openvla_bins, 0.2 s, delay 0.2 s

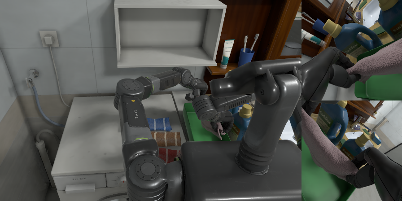R 291 115 975, 13 74 66, 82 -45 34, 8, tips 13 32 125, 22 56 126, 4 53 127, -13 48 122, -27 49 109. L 243 -11 1147, 7 65 76, -89 38 -24, 5, tips 22 -31 125, 21 -53 126, 4 -49 126, -13 -47 121, -28 -49 109. Base. Camera 786, 3 -82 -58

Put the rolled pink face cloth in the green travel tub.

132 131 128 129 134 133 1 128 128 128 128 128 128 128 128 128 128 128 128 128 128 128 140 130 129 128 134 133 1 128 128 128 128 128 128 128 128 128 128 128 128 128 128 128 128 128 128
